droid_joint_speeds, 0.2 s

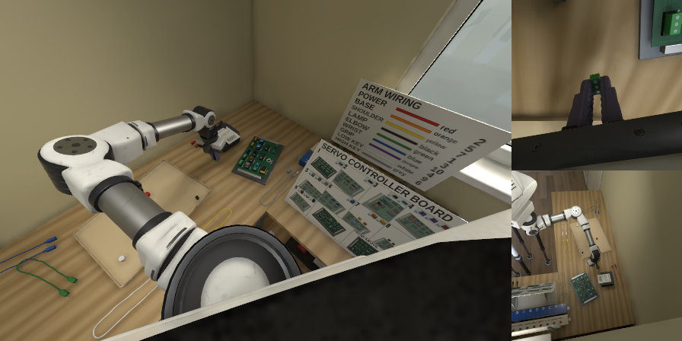R joints -47 100 112 95 82 68 -10, 768 29 81, 0 0 -100, -57 -82 0, 11. Torso joints 687. Base. Head -15 55. Camera 240 -19 688, 56 -15 -82, -26 -97 0

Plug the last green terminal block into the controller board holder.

[0.68, -0.10, -0.05, -0.36, -0.06, 0.13, -0.21, 1.00, 0.000, 0.000, 0.000, 0.00, 0.00, 0.00]
